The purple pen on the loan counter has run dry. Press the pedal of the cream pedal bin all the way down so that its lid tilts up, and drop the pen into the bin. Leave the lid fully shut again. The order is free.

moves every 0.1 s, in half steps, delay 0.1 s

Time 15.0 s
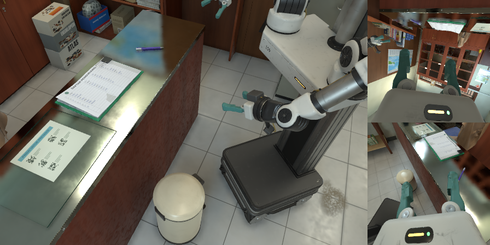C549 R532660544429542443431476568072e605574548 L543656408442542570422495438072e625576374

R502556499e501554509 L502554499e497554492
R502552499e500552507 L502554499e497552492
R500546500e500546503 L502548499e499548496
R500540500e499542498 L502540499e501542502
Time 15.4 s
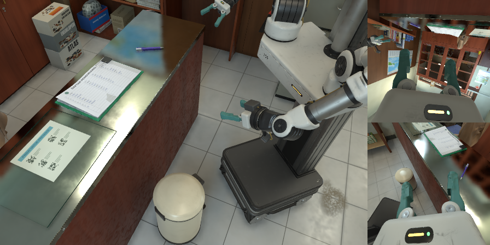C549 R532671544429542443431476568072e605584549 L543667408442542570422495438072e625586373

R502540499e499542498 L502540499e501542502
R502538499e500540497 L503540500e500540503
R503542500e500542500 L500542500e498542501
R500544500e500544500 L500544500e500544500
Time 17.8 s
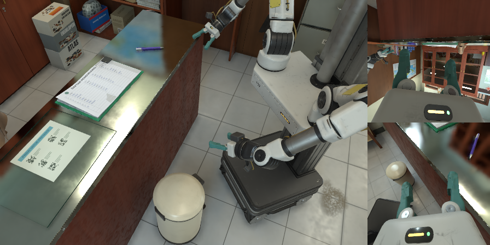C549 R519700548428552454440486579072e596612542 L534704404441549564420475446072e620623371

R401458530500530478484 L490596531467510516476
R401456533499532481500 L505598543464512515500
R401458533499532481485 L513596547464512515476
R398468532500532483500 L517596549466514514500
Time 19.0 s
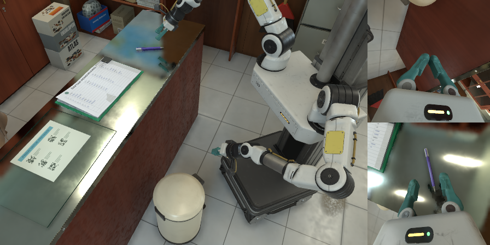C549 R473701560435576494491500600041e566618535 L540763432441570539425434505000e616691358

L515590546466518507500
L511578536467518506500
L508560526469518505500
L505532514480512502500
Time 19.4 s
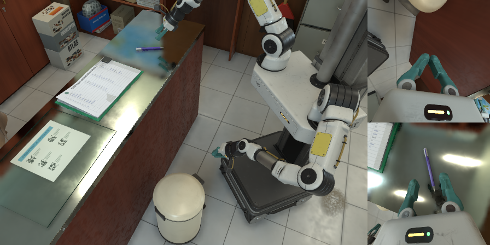C549 R474701560435576495492500600041e566618535 L542779440442576530430435530000e608701366

hold
hold
hold
hold
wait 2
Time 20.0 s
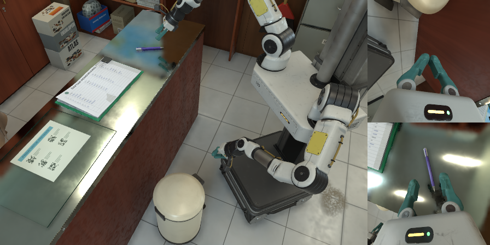C549 R474701560435576495492500600041e566618535 L542780441443577528431436534000e607701367

R503496498
R503494498
hold
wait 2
R497518500
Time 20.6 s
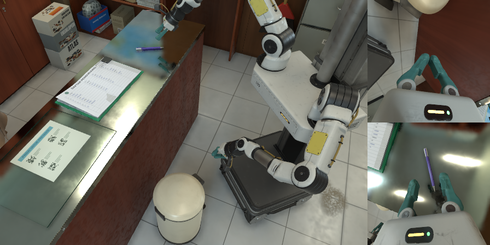C549 R474700560435576495492500600041e567618534 L542780441443577528431436534000e607701367

R490540500
R484558499500498500500
R483558500
R487552499501498502500
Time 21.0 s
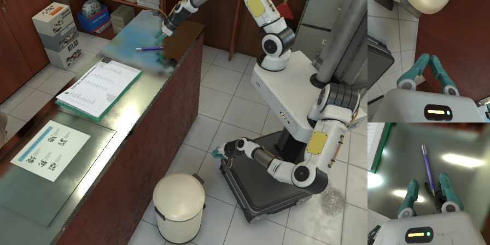C549 R471711560435576494491500600041e562624539 L542780441443577528431436534000e607701367

R492542499 L502498499
R494530499
R498520497e497520517
hold
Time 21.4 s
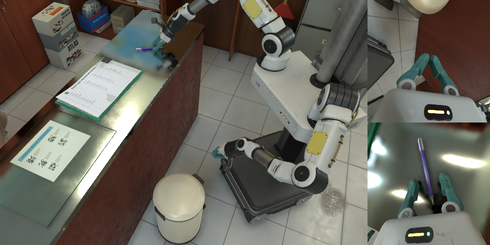C549 R469718560435576494490500599042e560629541 L542780440443577528431436534000e607701367

R502506499
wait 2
R500502500
R500500500500500500490
R500500500500500500490
R500500500500500500490
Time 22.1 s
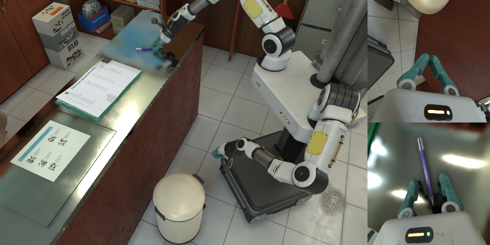C549 R469718560435575494490500600041e561630543 L542780440443577528431436534000e607701367

hold
hold
R500500500500500500467
hold
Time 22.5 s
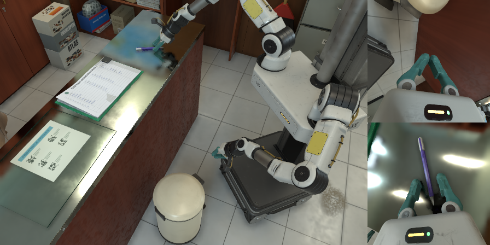C549 R469718560435575493490500599032e561630543 L542780440443577528431436534000e607701367

hold
R502500499
hold
R504494499
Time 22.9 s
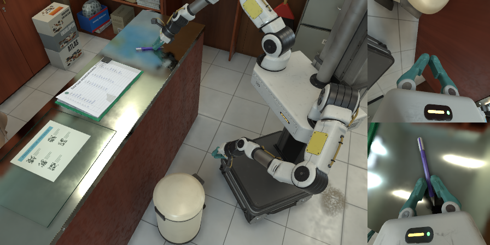C549 R469718560435575493490500599008e561630543 L542780440443577528431436534000e607701367

R512474499
R523450494
R534426476502492499500
R544416455502482496500
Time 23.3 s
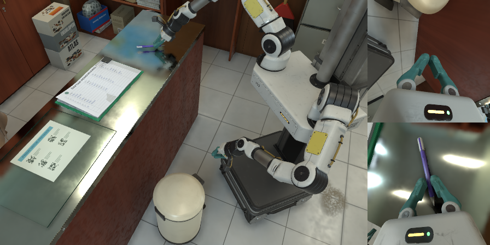C549 R471714560435575493490500600008e563626541 L542780441443577528431436534000e607701367

R547424428503472493500
R545442407501466492500
R539462392500462493500
R535476385501460494500
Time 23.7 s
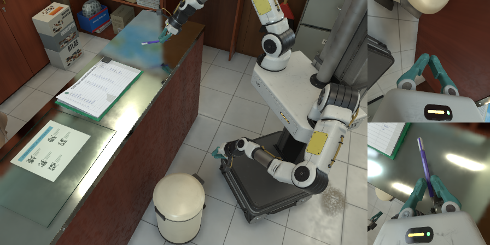C549 R479699547439578485474499597008e571614532 L542780440443577528431436534000e607701367

R532488382499458496500
R530496379499458496500e511488480
R527502378498458497500
R526508380499460498500
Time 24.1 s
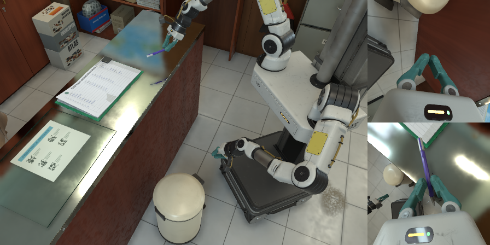C549 R486697522449580468446500584008e575608524 L542780440443577528431436534000e607701367

R526514380497460500500
R524518381497460502500
R524522381495460503500
R522524385495460503500
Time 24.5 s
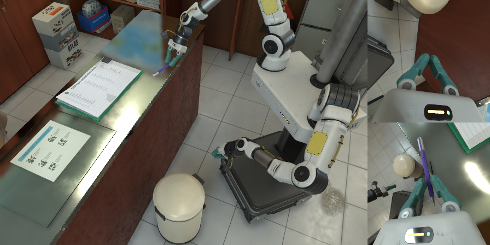C549 R491700498460579454425500566008e572609522 L542780440443577528431436534000e607701367

R520530386493460505500e460526513
R519534391493462505500e454534518
R519534411493470505500e456534514
R516530435493476505500
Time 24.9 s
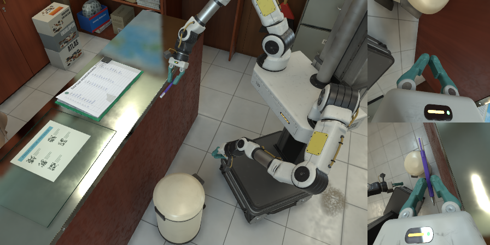C549 R495707475472576442410500544008e563615524 L542780440443577528431436534000e607701367

R509518464
hold
hold
R501498502500500500500
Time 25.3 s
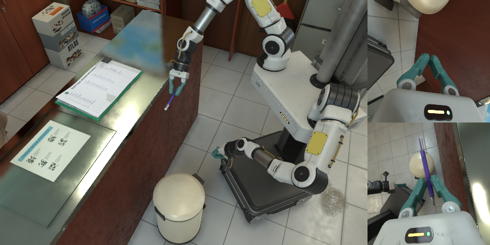C549 R496710469475574438407500537008e561617525 L542780440443577528431436534000e607701367

hold
R503500500 L500500500
R503504500e500506500 L500504500e504510499
R503510500e500514500 L503510500e504518499
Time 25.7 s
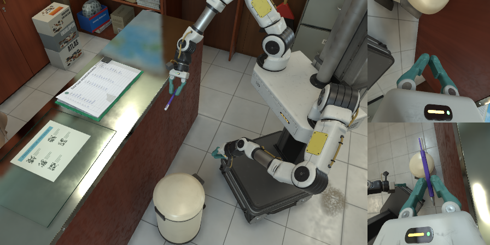C549 R496711469475574438407500537008e560618525 L542781440443577529431436534000e607702367

R502518499e500522500 L502518499e502522499
R502524499e499528498 L502526499e500526500
R500532500e499534498 L500532500e500534500
R501538502e499540498 L501538502e500540500
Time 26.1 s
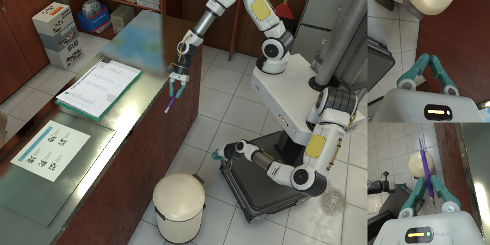C549 R496716469475574438407500537008e560623525 L542786440443577528431436534000e607707367

R503544500e498546501 L500544500e500544500
R503550500e495550503 L502550499e500548503
R502550499e495550503 L502552499e500548503
R500546500e496546501 L501548502e501546502
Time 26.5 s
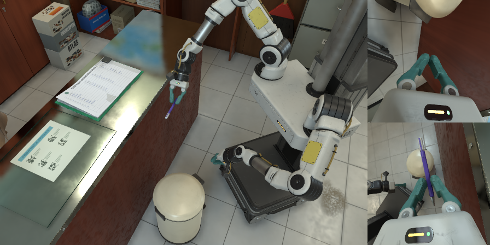C549 R496726469475574438407500537008e560633526 L542796440443577528431436534000e607717368

R502542499e499544498 L501542502e500544500
R503542500e500544500 L502542499e500544500
R503542500e500544500 L502542499e500544500
R501540502e500544500 L500540500e500542500
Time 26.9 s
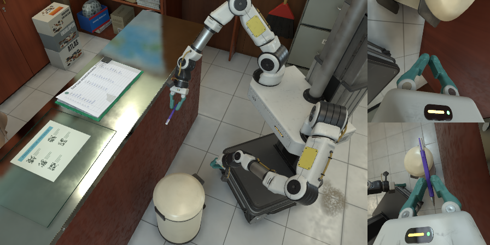C549 R496734469475574438407500537008e560639526 L542804440443577528431436534000e607724368

R500540500e499544498 L500540500e500542500
R502540499e499544498 L500540500e499542498
R502542499e500544500 L502544499e500544500
R503542500e500544500 L502542499e500544500
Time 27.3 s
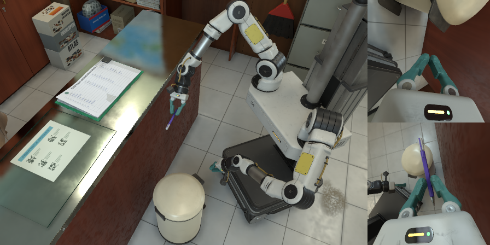C549 R496744469475574438407500537008e560650526 L542814440443577528431436534000e607735368

R501544502e498546501 L503544500e500544500
R501542502e499544498 L501542502e498544501
R502540499e499544498 L500542500e500544500
R502540499e502542499 L500540500e500542500
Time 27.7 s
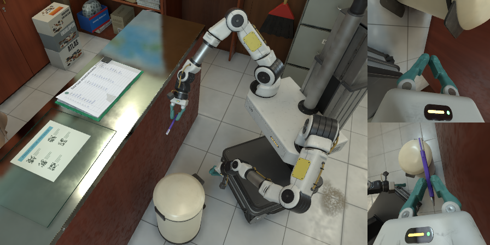C549 R496752469475574438407500537008e559657526 L542822440443577528431436534000e607741368

R502540499e500544500 L500540500e500542500
R501540502e500544500 L500542500e500542500
R501540502e500542500 L502542499e500542500
R503540500e499544498 L503542500e500542500
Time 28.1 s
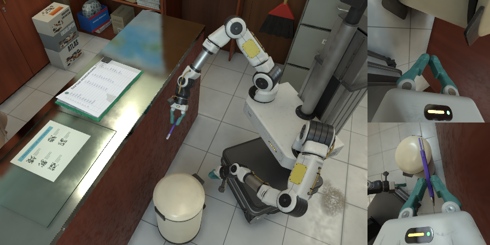C549 R496761469475574438407500537008e560668526 L542832440443577528431436534000e607752368

R502540499e499544498 L500540500e500542500
R502540499e499544498 L500540500e500542500
R500540500e499544498 L500540500e500542500
R500542500e498544501 L500542500e500544500
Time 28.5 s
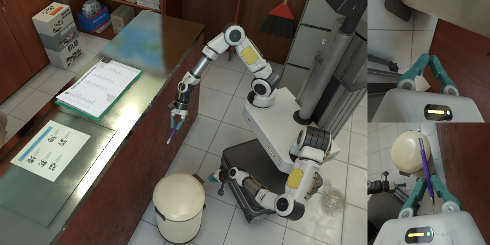C549 R496770469475574438407500537008e560677526 L542840440443577528431436534000e607761368

R502542499e498546501 L500544500e500544500
R502540499e500544500 L502542499e499542498
R503542500e499544498 L503542500e499542498
R501544502e499546498 L501544502e500544500
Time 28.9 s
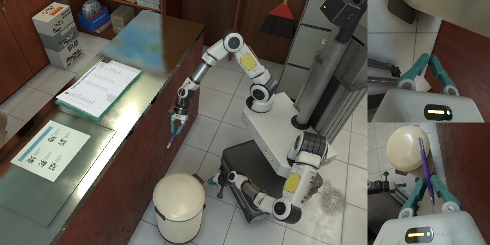C549 R496779469475574438407500537008e560686526 L542849440443577528431436534000e607770368

R501544502e497546500 L500544500e500546500
R500542500e500546500 L500542500e500544500
R502540499e500544500 L500540500e500544500
R502540499e502544499 L500540500e500542500
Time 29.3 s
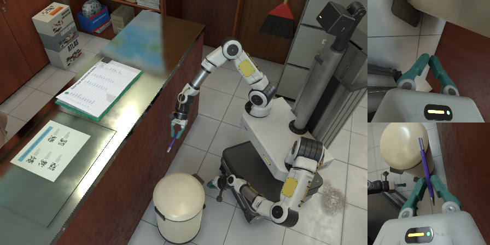C549 R496787469475574438407500537008e560692526 L542857440443577528431436534000e607777368

R503542500e499544498 L500542500e500544500
R501542502e499544498 L500542500e500544500
R500542500e500544500 L500542500e500544500
R500542500e500546500 L502542499e500544500
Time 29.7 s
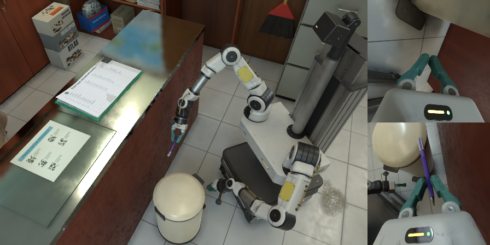C549 R496797469475574438407500537008e560703526 L542867440443577528431436534000e607788368

R502544499e500546500 L502544499e500544500
R502542499e500544500 L500544500e500544500
R502538499e502542499 L500540500e500542500
R500532500e505538497 L500532500e499538496
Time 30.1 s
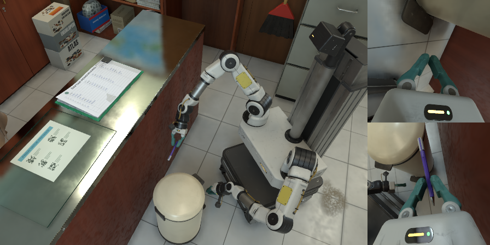C549 R496805469475574438407500537008e560710526 L542875440443577528431436534000e607795368

R501524502e507532495 L500524500e499530496
R501518502e503522498 L500518500e499522498
R502510499e500512500 L500510500e500512500
hold
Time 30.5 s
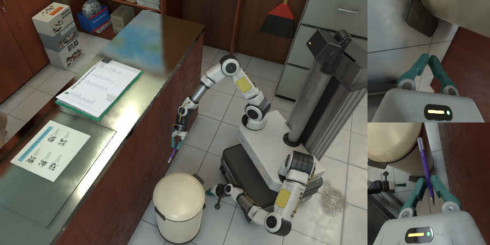C549 R496810469475574438407500537008e561717525 L542880440443577528431436534000e607801367

R500500500
hold
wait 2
Le480484499
Le449458504
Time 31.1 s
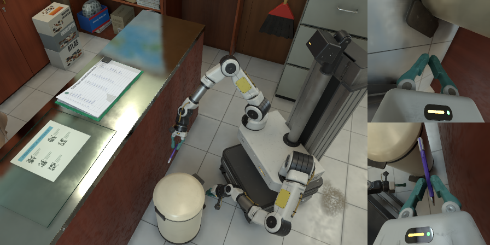C549 R496810469475574438407500537008e561717525 L542880440443577528431436534000e607802367

Le426438510
Le420432522
Le421432531
Le425434540
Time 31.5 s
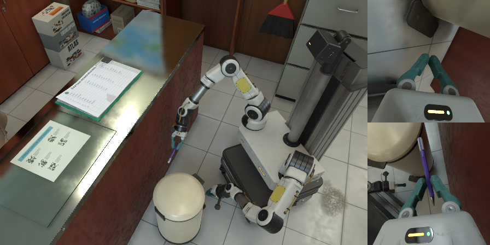C549 R496810469475574438407500537008e561717525 L542880440443577529431436534000e591788371

Le430438549
L482512495e446460548
L463528489500500500500e468494537
L447544483
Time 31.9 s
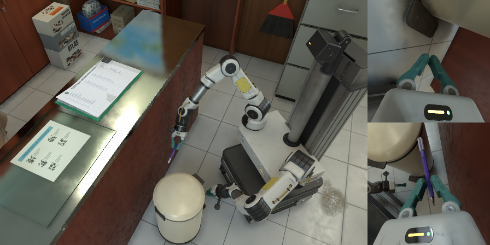C549 R496810469475574438407500537008e561717525 L540882440443577529431436534000e580780379

L440550481
L449552482
L466552490
L485546496
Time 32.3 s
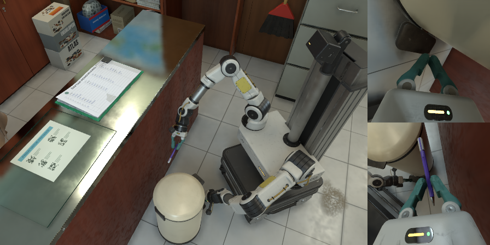C549 R496810469475574438407500537008e561717525 L530891437443577529431436534000e580786382

L496540498498500501500
L502532499
L502534499
L502538499
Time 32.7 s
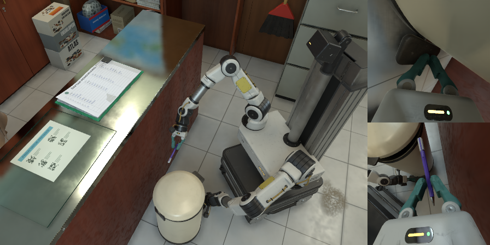C549 R496810469475574438407500537008e561717525 L528898436442576528432435534000e581793385

L502538499
L502534499
L503528500502500499500
L503518500
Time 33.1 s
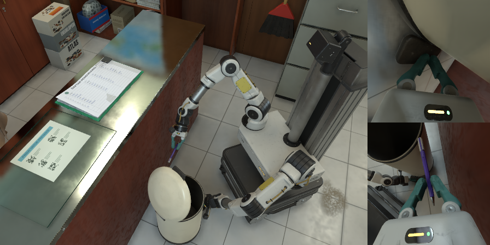C549 R496810469475574438407500537008e561717525 L528904436442576528432435535000e583799387

hold
hold
hold
R507502478500504500500
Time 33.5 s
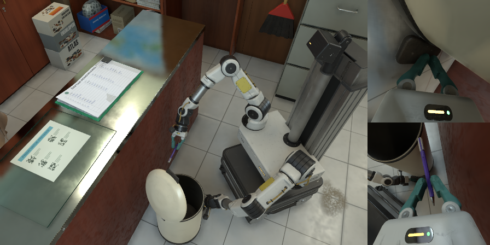C549 R496810469475574438407500537008e560717525 L528904436442576529432435534000e583799386

R513504452502510499500
R518506424502518499500
R522508406502522499500
R525508400500524500500
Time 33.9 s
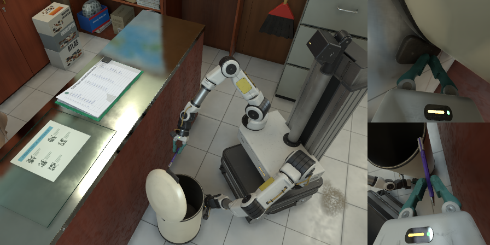C549 R499811458471575441411500545008e559717521 L528904436442576529432435534000e583799386

R527508396501524502500
R527508396501524502500
R525508397500524500500
R524508398498526501500
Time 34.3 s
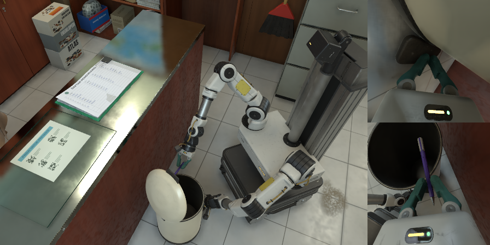C549 R504813438461575447419500559008e552722514 L528904436442576529432435534000e583799386

R525508400498526501500
R522506413498520501500
R517504434498514501528
R509502464498508501500
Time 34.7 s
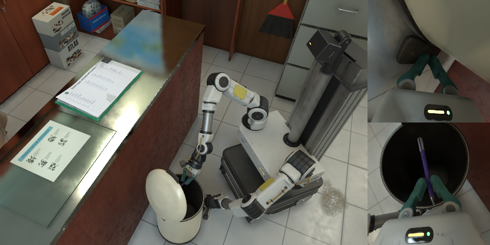C549 R508815421454575452428500570008e546727505 L528904436442576529432435534000e583799386

hold
hold
R500500500500500500500
hold
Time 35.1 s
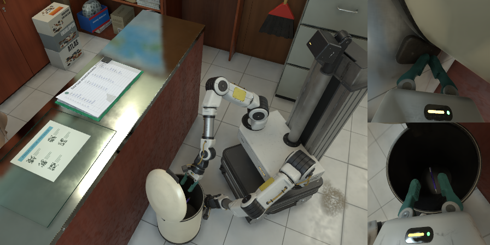C549 R509815416452574454431500572036e545729501 L528904436442576529432435534000e583799386

hold
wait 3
R497500500
R496500501
hold
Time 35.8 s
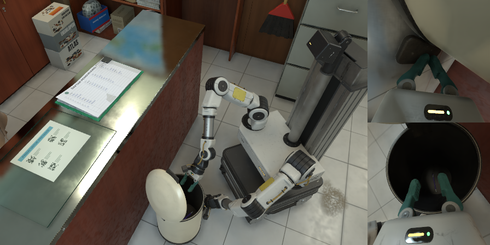C549 R509815416452574454431500572036e545729501 L528904436442576529432435534000e583799386

hold
hold
R496498522500496500506
R489496547502490499512
R481492574502482499500
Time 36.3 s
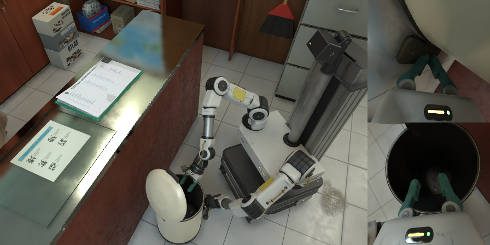C549 R508815419453574453430500571037e546727505 L528904436442576529432435534000e583799386

R478492591502478499512 L503516500
R475492603500476500500 L503508500
R473492604500474500506 L503500500
R473490604500474500500 L503492500
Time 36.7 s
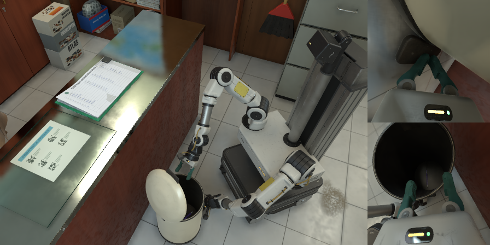C549 R504813435459575448421500561054e551722514 L528904436442576529432435534000e583799386

R475488603500476500506 L503484500
R475488603500476500500 L502478499
R475490600500476500506 L502474499
R480492587500480500500 L500472500
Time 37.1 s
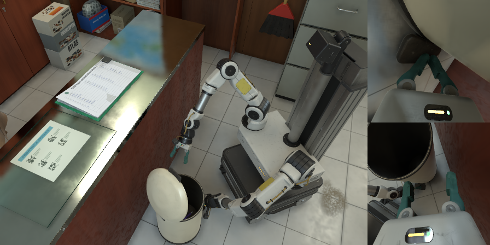C549 R499812455469575441412500547066e559718521 L528901436442576529432436534000e582796385

R484494568500484500500 L500468500500500500510
R492496537 L502458503500500500506
L508444504500500500527
R501498502500500500500 L530432511
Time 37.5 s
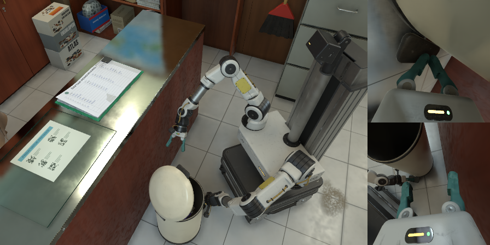C549 R496810469476574438407500537072e560717525 L529893436442577529432436534004e580787383

L553430519500500500540
L570430527500500500540
L574432529500500500540
L567442526501500502540
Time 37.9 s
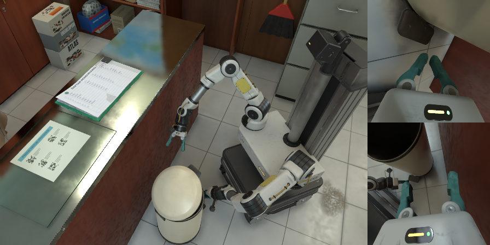C549 R496810469476574438407500537072e560717525 L538881440443577529431436534012e579778380

L554456521501500502535
L531474513
hold
L501498502
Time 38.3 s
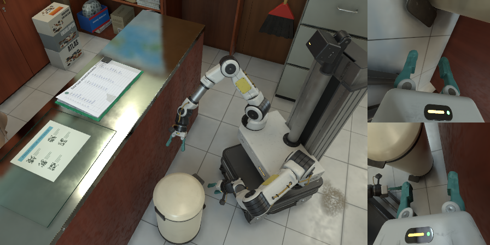C549 R496810469476574438407500537072e560717525 L548871444442576529432435534061e580772378

hold
hold
hold
hold
